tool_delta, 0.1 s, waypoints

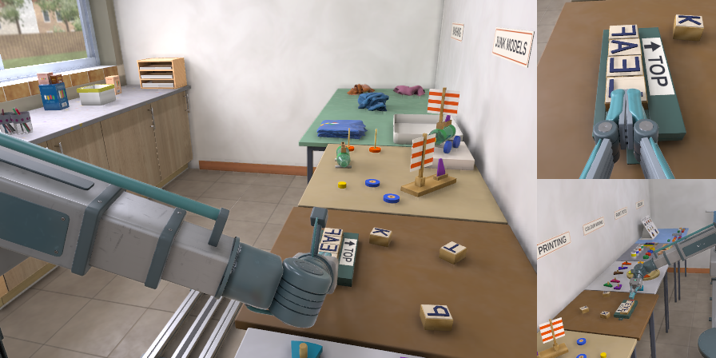R 88 422 651, 26 37 89, 96 0 -28, 0. Camera 1152, -1 36 93, 100 4 0

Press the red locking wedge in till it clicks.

R499501501500500500501
